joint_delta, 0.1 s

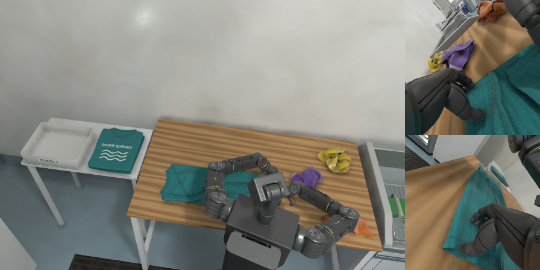R joints 69 34 -94 98 95 -47 -44, 443 -17 23, -1 2 -100, -13 99 2, 51, tips 12 7 105, 18 71 105, 3 71 105, -10 71 102, -23 74 91. L joints 64 24 -79 68 87 -47 -32, 601 28 21, 0 -1 -100, -40 91 -1, 51, tips 13 -7 104, 18 -71 106, 4 -71 105, -11 -71 102, -23 -73 92. Torso joints 715. Base. Camera -693 -22 1651, 65 26 -72, 40 -92 3

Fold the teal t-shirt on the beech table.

R490497498491496506492501t500499500i500501500m500500500r500500501l500499501 L492495501489500506489500t500501500i500500500r500501500l500500500 B500500500
